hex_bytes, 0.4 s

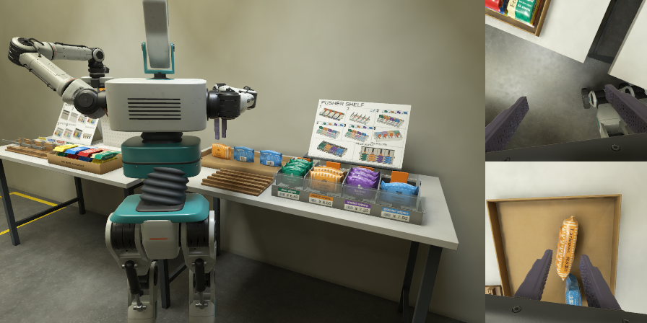R -116 399 1735, 0 100 0, 60 0 80, 46. L -648 240 1470, 0 100 0, 100 0 8, 128. Base. Camera 531, 0 30 95, 100 -2 0

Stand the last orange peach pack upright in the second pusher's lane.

7F680BA757FF7FD7C9A44800800800800800800000800800800
